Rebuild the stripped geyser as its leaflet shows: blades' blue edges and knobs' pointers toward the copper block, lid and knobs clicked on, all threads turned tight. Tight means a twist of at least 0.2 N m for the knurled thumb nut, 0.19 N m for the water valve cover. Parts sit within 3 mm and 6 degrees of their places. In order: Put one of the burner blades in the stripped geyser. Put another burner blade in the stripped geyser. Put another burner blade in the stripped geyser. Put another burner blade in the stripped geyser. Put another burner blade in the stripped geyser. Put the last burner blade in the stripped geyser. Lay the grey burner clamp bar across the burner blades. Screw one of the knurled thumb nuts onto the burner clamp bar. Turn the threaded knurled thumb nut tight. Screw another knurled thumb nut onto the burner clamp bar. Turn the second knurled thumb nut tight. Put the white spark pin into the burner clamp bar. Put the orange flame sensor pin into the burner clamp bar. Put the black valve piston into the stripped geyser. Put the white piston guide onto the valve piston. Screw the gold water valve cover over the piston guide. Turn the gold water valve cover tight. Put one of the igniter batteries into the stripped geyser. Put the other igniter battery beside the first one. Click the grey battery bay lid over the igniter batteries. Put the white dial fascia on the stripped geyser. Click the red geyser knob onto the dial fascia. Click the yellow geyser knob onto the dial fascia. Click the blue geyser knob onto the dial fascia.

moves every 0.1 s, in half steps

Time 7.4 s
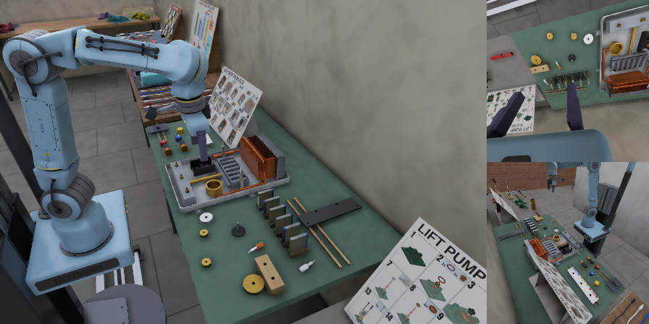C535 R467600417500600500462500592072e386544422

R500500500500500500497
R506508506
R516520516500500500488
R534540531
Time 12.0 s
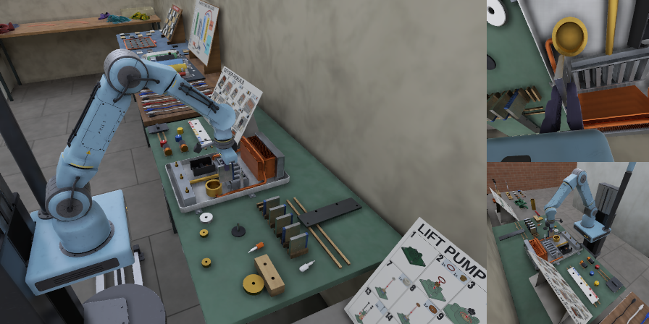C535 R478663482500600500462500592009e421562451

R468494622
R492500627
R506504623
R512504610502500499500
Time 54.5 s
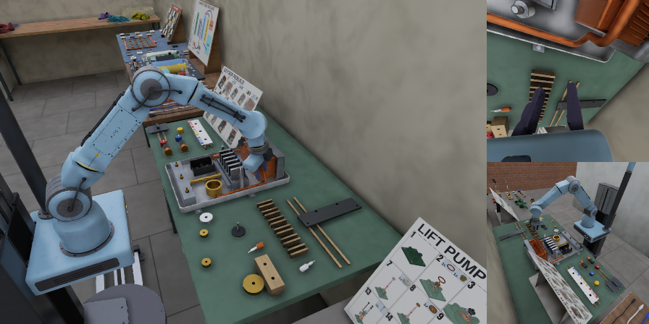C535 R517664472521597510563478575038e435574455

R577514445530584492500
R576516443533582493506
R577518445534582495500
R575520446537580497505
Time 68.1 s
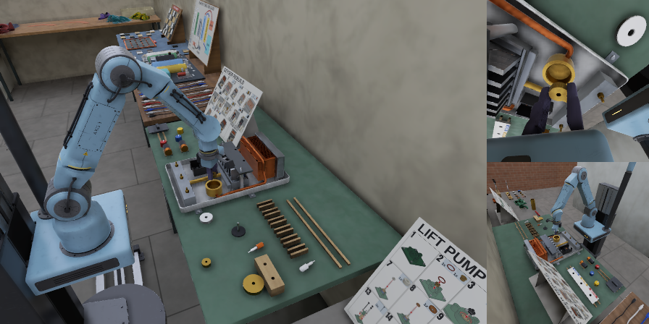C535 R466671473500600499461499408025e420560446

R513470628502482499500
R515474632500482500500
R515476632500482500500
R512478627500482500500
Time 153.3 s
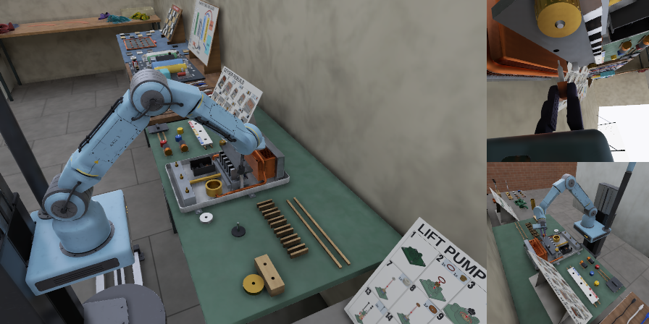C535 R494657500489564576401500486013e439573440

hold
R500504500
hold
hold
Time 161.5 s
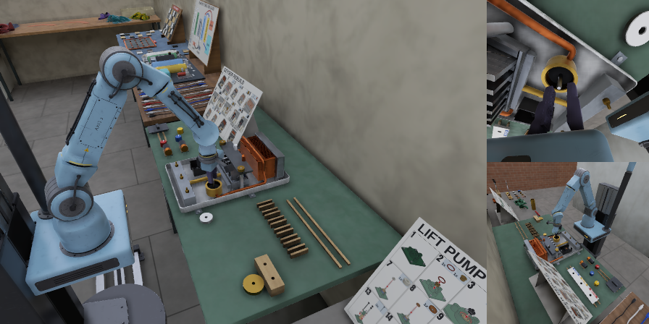C535 R465674472500600500459500409025e417560452

R481462389500520500500
R478486381500522500514e475474448
R481518389501520502500
R481538405499518503509
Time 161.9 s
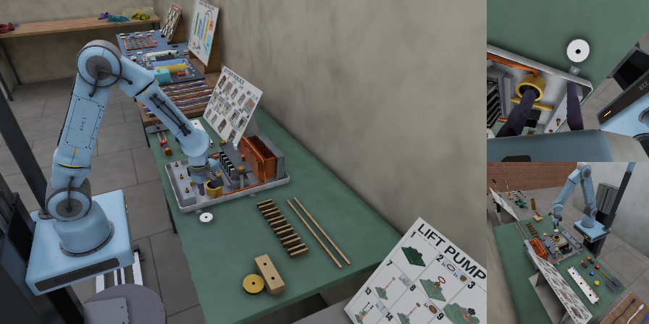C535 R461670448500600500445501416052e412554440

R486540427498514501500
R490534450500508500500
R494526473500504500500
R499522489
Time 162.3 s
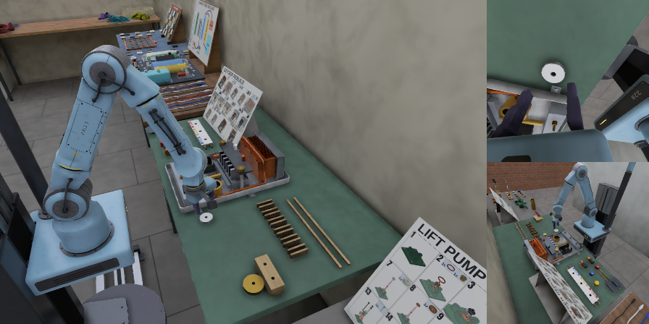C535 R458678436500600500439500421058e418556436

R500512500
R500506500
hold
hold
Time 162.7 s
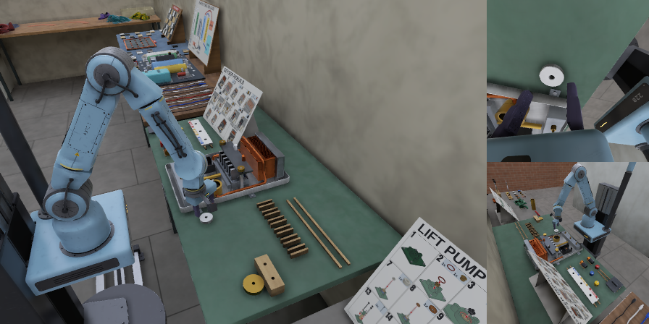C535 R458680436500600500439500421058e419557436

hold
R501510502
R500522504
R501534506
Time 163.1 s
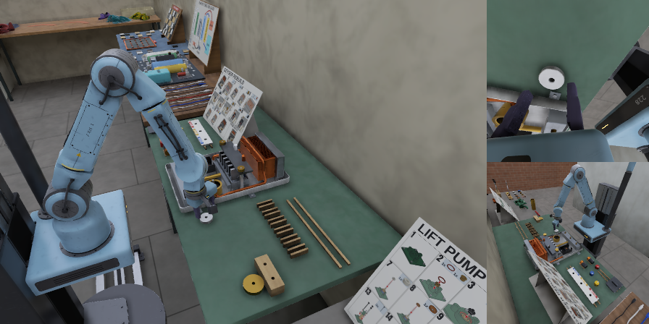C535 R458683436500600500439500421058e421559436

R501538506
R502534503
R502524503500500500460
R502512503500500500460
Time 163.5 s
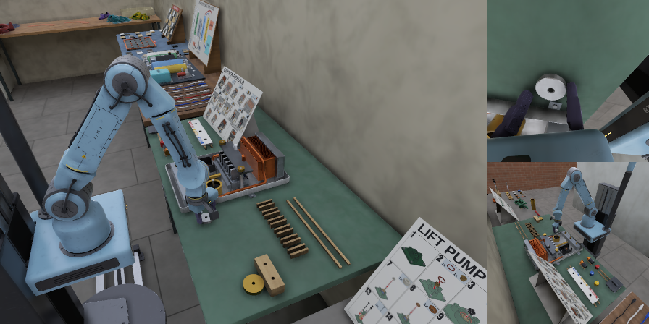C535 R459689437499600500439500421055e427563437

R502504503500500500460
R501500502500500500460
R501500502500500500490
R501500502500500500490
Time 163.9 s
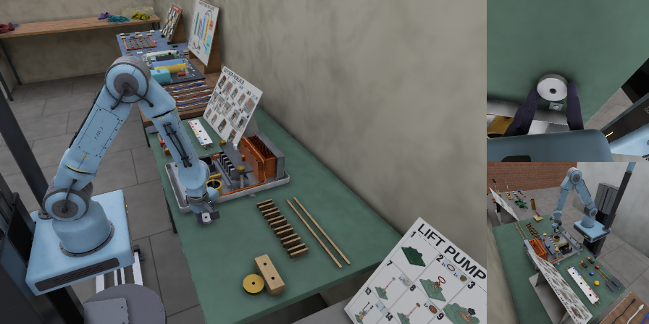C535 R459690438499600500439499421044e428563438

R500500500500500500490
hold
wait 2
R502482508
R504460523500496500500
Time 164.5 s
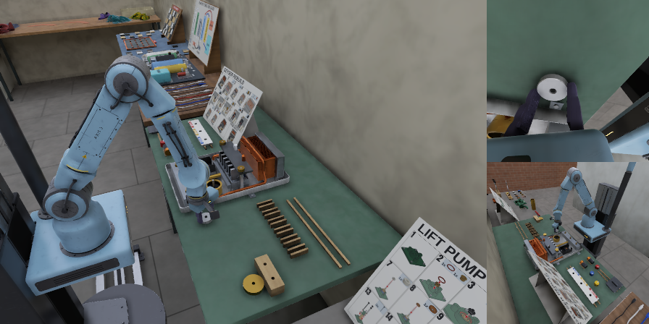C535 R459688438499600500439499421044e427563438

R508438558500488500500
R513428592500480500500e440472544
R517432610500476500500e449482548
R516446613500476500500
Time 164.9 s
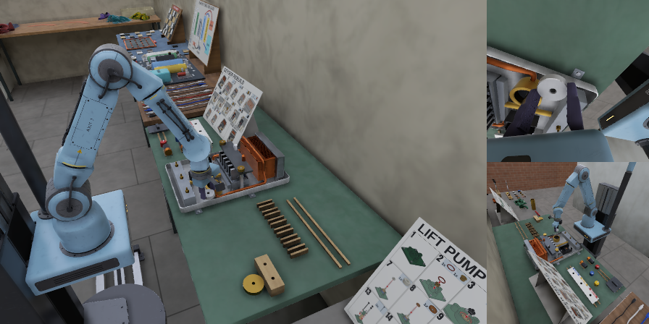C535 R462674456500600500450500413044e415557446

R515466595500480500500
R510480575500484500500
R507500544500490500500
R504514519
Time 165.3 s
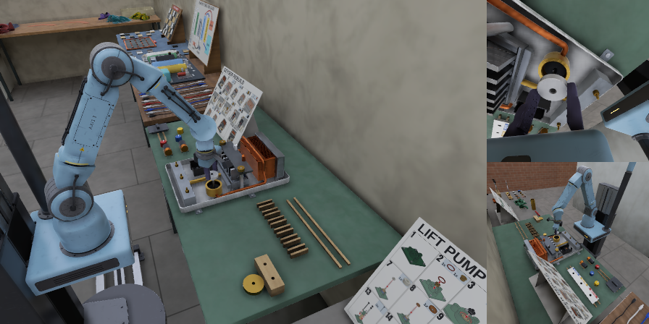C535 R464669471500600499461499408044e414558452

R502512503
R500506500
hold
hold
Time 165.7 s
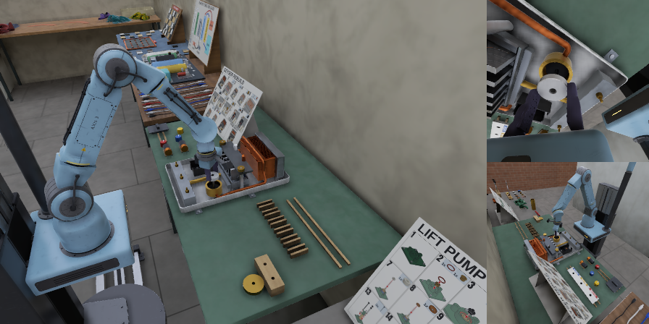C535 R465671473500600499461499408044e415559453

hold
R500508500
R500516500
R501524502
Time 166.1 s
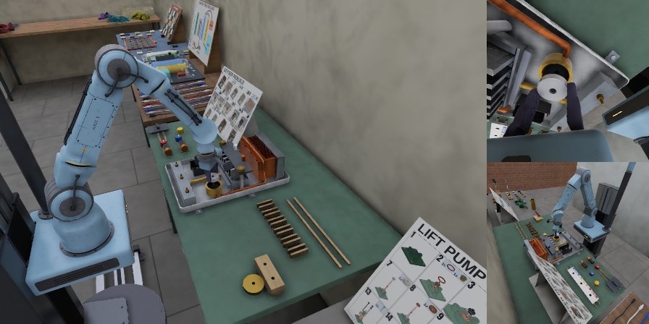C535 R465673473500600499461499408044e416560453

R500528500
R500530500
R498530501
R498524501
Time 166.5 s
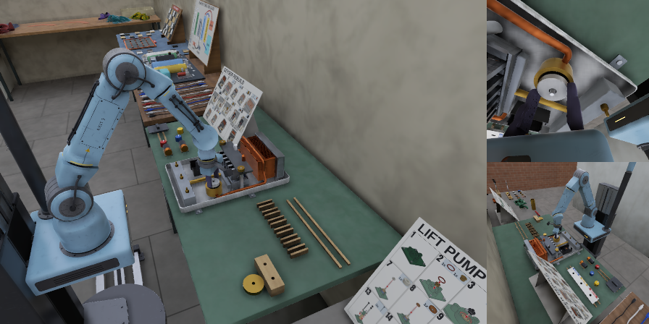C535 R465679473500600499461499408044e420563455

R500518500
hold
R500504500
hold
hold
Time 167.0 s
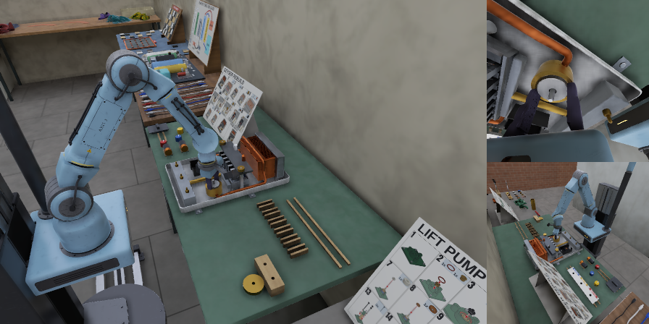C535 R465681473500600499461500408044e421564455

R498504497500500500510
R499500494500500500509
R500484491500502500500
R506468483500510500504
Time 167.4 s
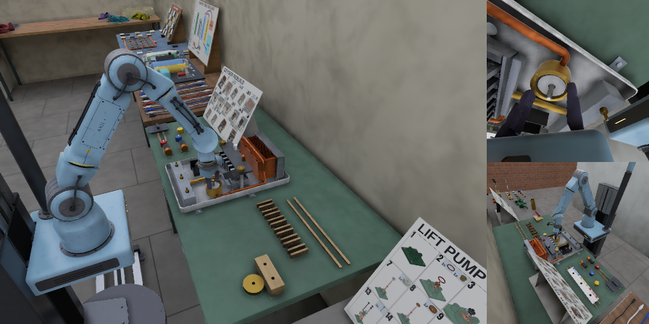C535 R465679471500600500460500408053e420563454

R521468444500538500500e488484479
R539480402500566500504e502492471
R546486379500582500500e514498464
R550488373500586500503e521502465
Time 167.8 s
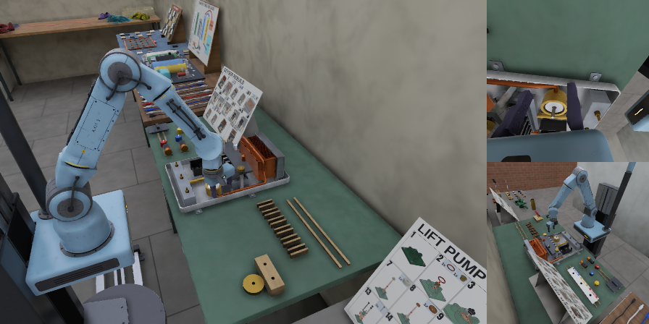C535 R471675454500600500426500433057e420561448

R549492371500586500500
R548496374500584500500
R547500377498584501500
R547504372498586501504
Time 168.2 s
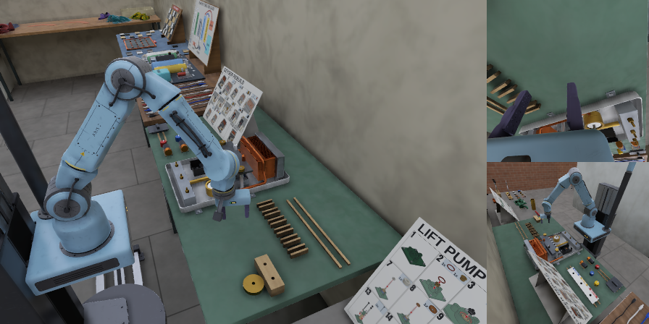C535 R483674422499600500400499501062e428564440

R547510372500586500500e553538472
R547514377499584498500
R546516382499580498500
R540514392500572500504
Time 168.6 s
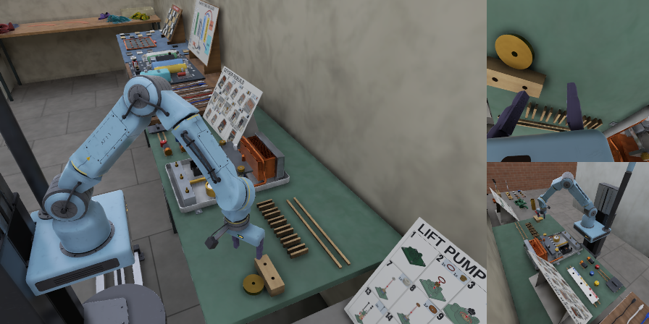C535 R491677399500600500415500553064e440573433

R533512412500558500500
R524514438500542500500
R512516465498524501500
R505518488497510499500e515518503
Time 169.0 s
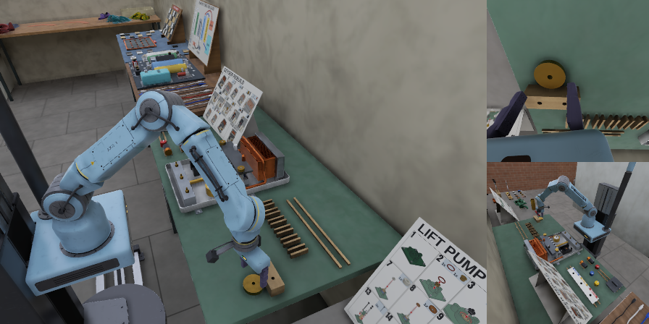C535 R497680384499600500439500579068e447581427

R502514499499502498500e507510505
R500506500e503504501
hold
hold
hold
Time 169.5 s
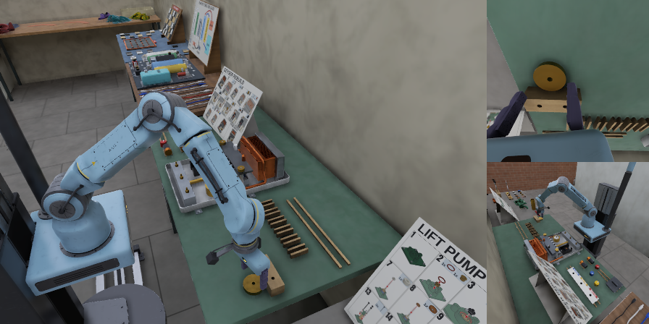C535 R497681384500600500439500579068e448582428

R500510500
R498522501
R499534498501500502500
R501536497
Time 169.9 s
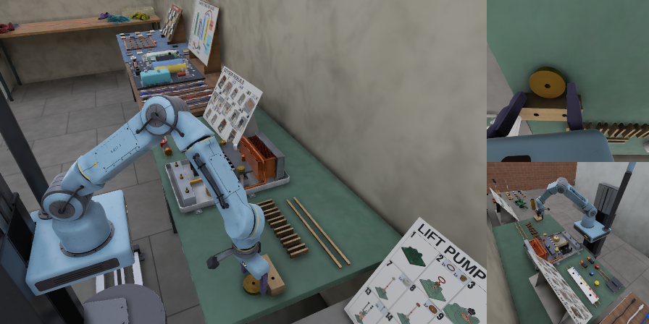C535 R497687384499600500439499579068e450584427

R501532497
R502524499500500500460
R503512498500500500460
R502504496500500500460
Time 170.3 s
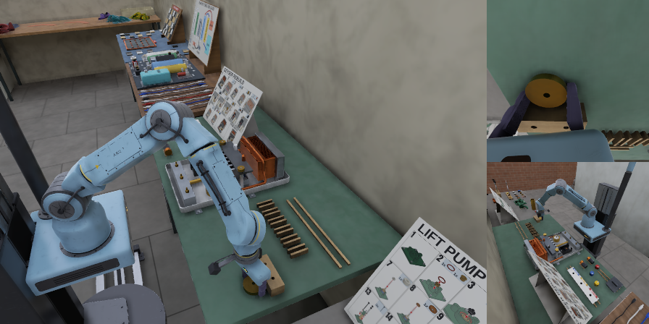C535 R497691383499600500439499579056e452587426

R501500497500500500460
R501500497500500500490
R499500498500502500490
R500500500500502500490
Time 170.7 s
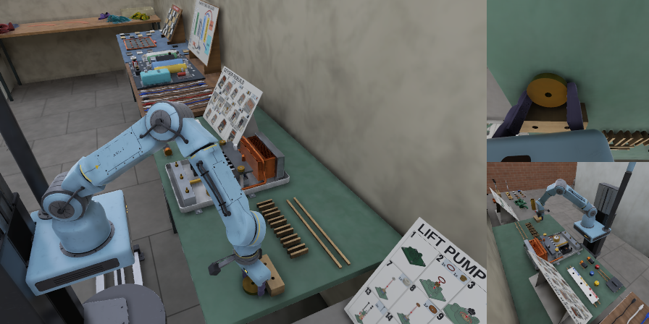C535 R497691383499600500439499580056e452587426

hold
hold
R500480500500498500500
R496458505500496500500
R483428523499482498500e459448521
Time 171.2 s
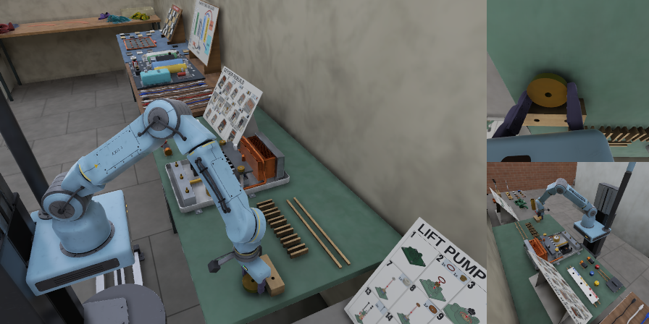C535 R497687383499600500438499579056e450585426

R468412548500464500500e437426531
R448420574500444500500e422418533
R435442592500430500500
R430458604500422500500
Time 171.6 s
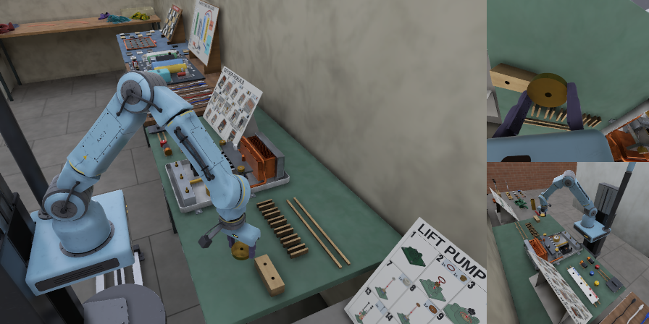C535 R486671398500600500413500549056e434568433

R431464606500420500500
R435472613500418500500
R443480618500418500500
R453490623501418502500e448476530
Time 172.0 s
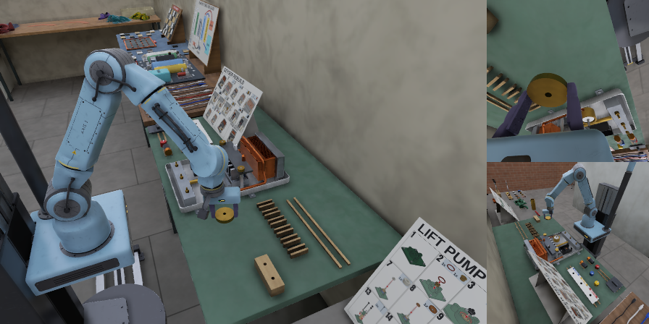C535 R473665422500600499400500490056e417556437

R460498628501416502500
R471508631500416500500
R480512626500422500500
R484516622500426500500
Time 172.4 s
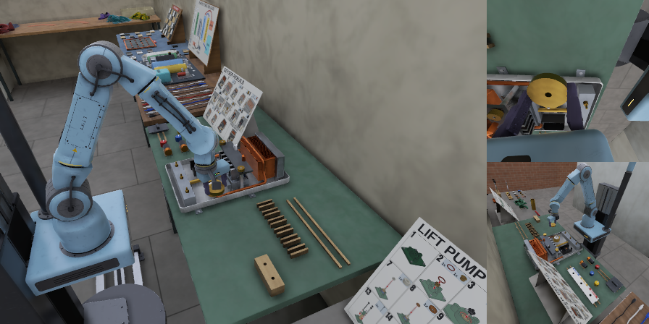C535 R466666450499600499425499434056e412555445

R488518613500432500500
R490514588502448499500
R493514564503462501500
R495516532503478501500
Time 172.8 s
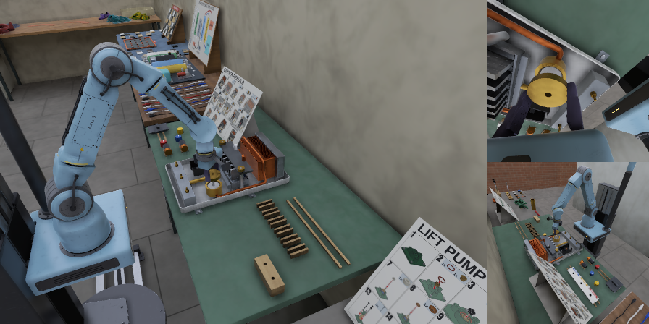C535 R464670470499600499459499409056e414558451

R500518512e509510516
R501510502500500500500e504506511
R500504500
hold
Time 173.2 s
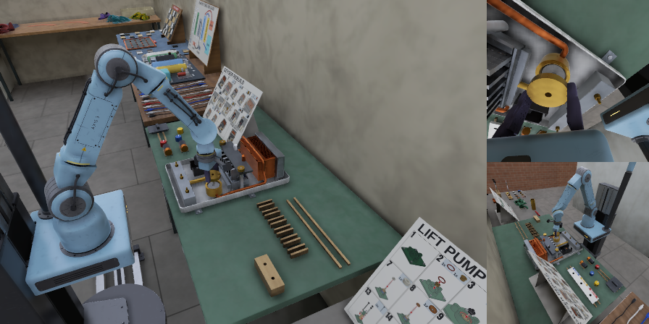C535 R464672471499600499462499408056e415559453

R500500500
hold
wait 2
R500502500
R500506500
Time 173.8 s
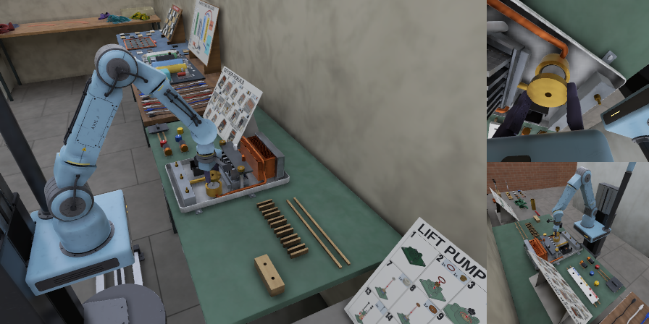C535 R464673471499600499462499408056e415560453

R498510501501500497500
R498510501
R500510500
R500510500
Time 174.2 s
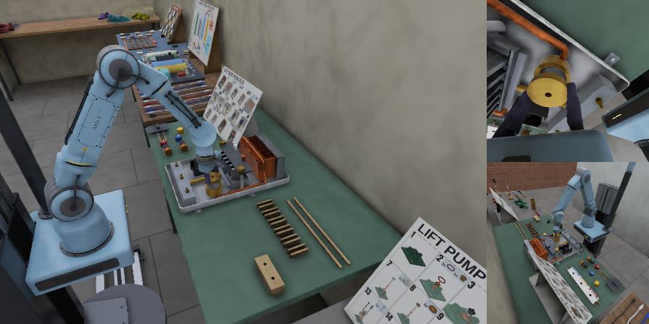C535 R464675471500600499462499408056e416560454

R500510500
R500510500
R500510500
R500510500
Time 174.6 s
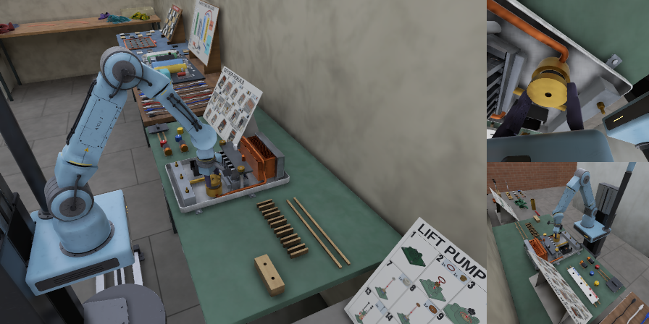C535 R464678471500600499462499408056e418562455

R500510500
R500510500
R500508500
R500506500
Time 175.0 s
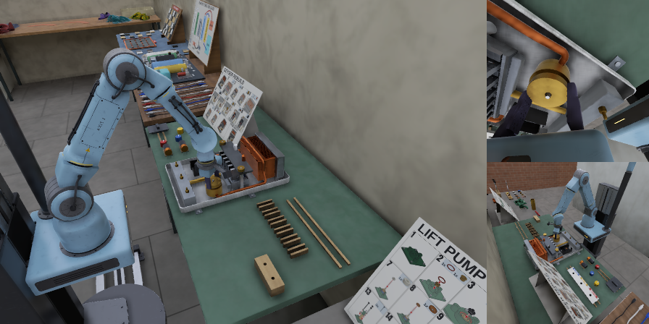C535 R464680471500600499462499408056e419563455

hold
hold
R493502504500534500500
R486500508500570500500
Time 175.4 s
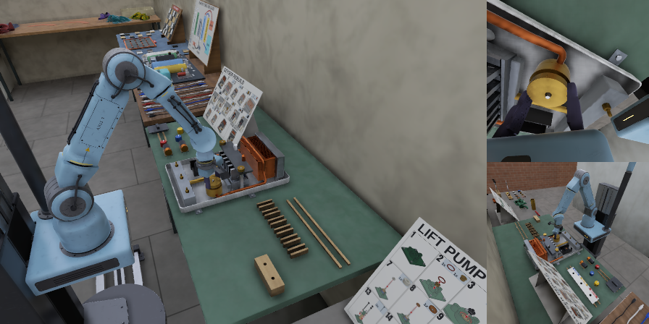C535 R463680472500600499446499416056e419563456

R483500514500596500500e474504543
R486502520500608500500e470508552
R488502523500614500500e471510554
R494502526502616499500e471514554
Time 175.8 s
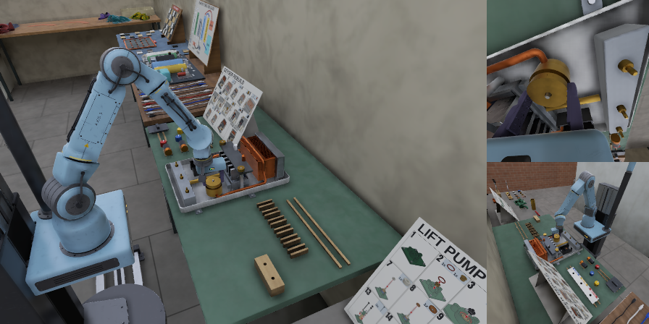C535 R460680477500600499402500483056e412564467

R500502525502616499500e473518554
R505502525502616499500e476524555
R510502522502616499500e477528557
R515502519500616500500
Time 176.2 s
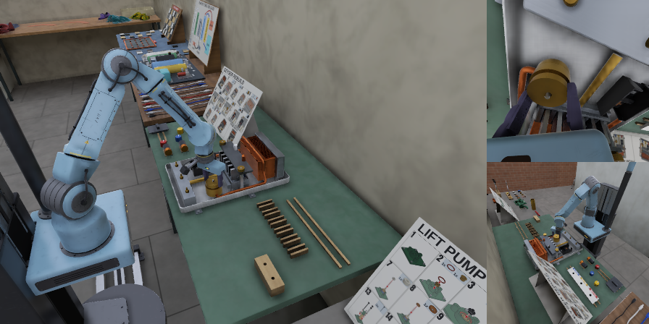C535 R462680482500600500424500565056e406569479

R520502514500616500500
R524502509500618500500
R525502504500618500500e489548557
R524502498500616500500e491552556
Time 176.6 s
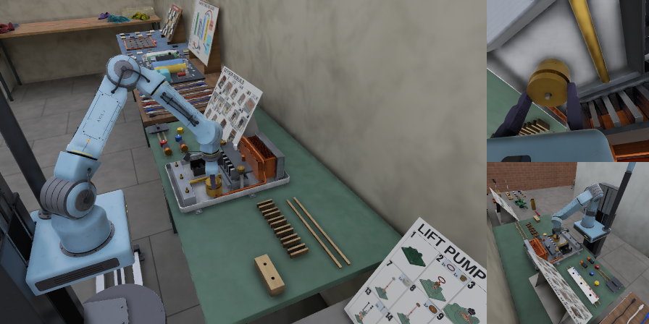C535 R467680485500600500502500600056e403577491

R525502491502616499500e495552549
R522502485502618499500
R519502480502618499500
R514502476502618499500e501554538
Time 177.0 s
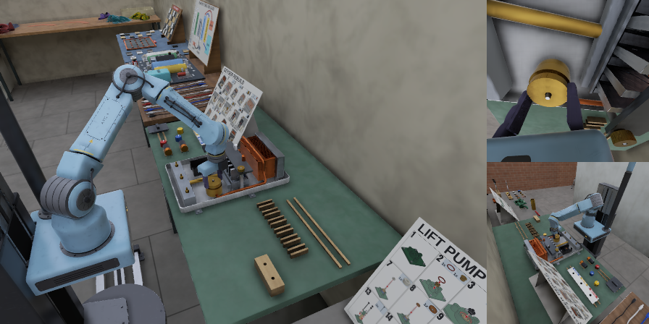C535 R473680482500600500579500562056e403588500

R510502473502616499500e501558538
R505502472502614499500
R499504470502616499500
R492504470502618499500
